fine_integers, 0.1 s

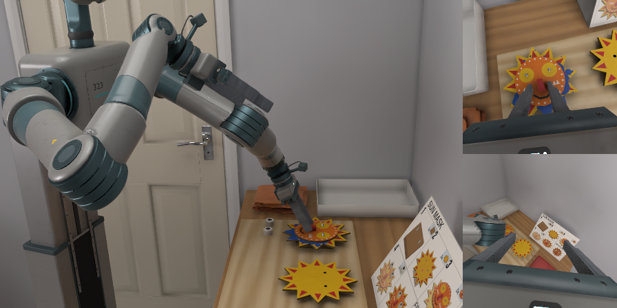R 551 -61 589, 57 53 -63, 74 -67 11, 128. L 550 400 58, 45 8 -89, 19 -98 0, 40. Base. Camera 968 -1095 861, -39 86 -33, 92 40 -5
55146,-6058,58937,-23684,-11301,-12040,12800,55039,40037,5837,-30021,-2817,-7188,4014,0,0,0

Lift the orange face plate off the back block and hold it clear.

55140,-6076,58939,-23686,-11316,-12056,12800,55083,40000,5831,-30015,-2818,-7207,4014,-6,9,1
